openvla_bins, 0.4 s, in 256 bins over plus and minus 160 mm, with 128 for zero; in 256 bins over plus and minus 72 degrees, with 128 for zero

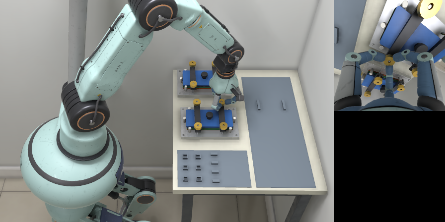R 188 -26 1536, 1 64 77, -100 -1 1, 20, tips 0 -18 132, 15 8 132, -16 9 132. Base. Camera 1209, -1 -64 -77

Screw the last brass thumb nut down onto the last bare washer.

128 128 128 128 160 166 9 128 128 128 128 128 128 128 128 128 128 128 128
